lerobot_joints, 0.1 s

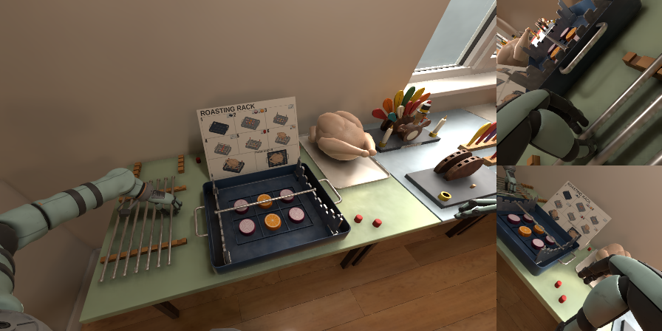R joints 16 68 10 105 124 -93 9, 441 -367 252, -5 19 -98, 77 64 9, 80, tips 12 -7 104, 17 85 105, 3 85 106. L joints 26 71 -39 77 132 -60 -60, 446 424 22, 0 0 -100, -49 87 0, 18, tips 13 -23 105, 18 -55 105, 4 -54 105. Torso joints 256. Base. Head 16 37. Camera 135 24 628, 70 22 -68, 27 -96 -3
{"right_j1.pos": 16.2, "right_j2.pos": 67.5, "right_j3.pos": 10.3, "right_j4.pos": 104.8, "right_j5.pos": 124.2, "right_j6.pos": -93.0, "right_j7.pos": 9.1, "right_grip.pos": 99, "right_thumb_x.pos": 12.5, "right_thumb_y.pos": -6.9, "right_thumb_z.pos": 104.3, "right_index_x.pos": 17.4, "right_index_y.pos": 85.5, "right_index_z.pos": 105.4, "right_middle_x.pos": 3.1, "right_middle_y.pos": 85.2, "right_middle_z.pos": 105.7, "left_j1.pos": 25.6, "left_j2.pos": 71.4, "left_j3.pos": -38.9, "left_j4.pos": 76.6, "left_j5.pos": 132.3, "left_j6.pos": -59.7, "left_j7.pos": -60.0, "left_grip.pos": 23, "left_thumb_x.pos": 12.6, "left_thumb_y.pos": -23.5, "left_thumb_z.pos": 105.0, "left_index_x.pos": 18.2, "left_index_y.pos": -54.8, "left_index_z.pos": 105.1, "left_middle_x.pos": 3.7, "left_middle_y.pos": -54.2, "left_middle_z.pos": 104.7, "t1.pos": 256.5, "forward.pos": 0.0, "left.pos": 0.0, "turn_left.pos": 0.0, "pan.pos": 15.8, "tilt.pos": 36.8}

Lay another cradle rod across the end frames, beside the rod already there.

{"right_j1.pos": 16.2, "right_j2.pos": 67.6, "right_j3.pos": 10.3, "right_j4.pos": 104.8, "right_j5.pos": 124.2, "right_j6.pos": -93.0, "right_j7.pos": 9.1, "right_grip.pos": 99, "right_thumb_x.pos": 12.5, "right_thumb_y.pos": -7.1, "right_thumb_z.pos": 104.8, "right_index_x.pos": 17.4, "right_index_y.pos": 85.4, "right_index_z.pos": 105.4, "right_middle_x.pos": 3.2, "right_middle_y.pos": 85.4, "right_middle_z.pos": 105.7, "left_j1.pos": 25.5, "left_j2.pos": 71.3, "left_j3.pos": -39.0, "left_j4.pos": 76.7, "left_j5.pos": 131.9, "left_j6.pos": -59.3, "left_j7.pos": -59.9, "left_grip.pos": 23, "left_thumb_x.pos": 12.7, "left_thumb_y.pos": -23.4, "left_thumb_z.pos": 105.0, "left_index_x.pos": 18.1, "left_index_y.pos": -54.0, "left_index_z.pos": 105.1, "left_middle_x.pos": 3.8, "left_middle_y.pos": -53.5, "left_middle_z.pos": 104.9, "t1.pos": 256.5, "forward.pos": -0.2, "left.pos": -0.1, "turn_left.pos": 0.0, "pan.pos": 15.8, "tilt.pos": 36.9}
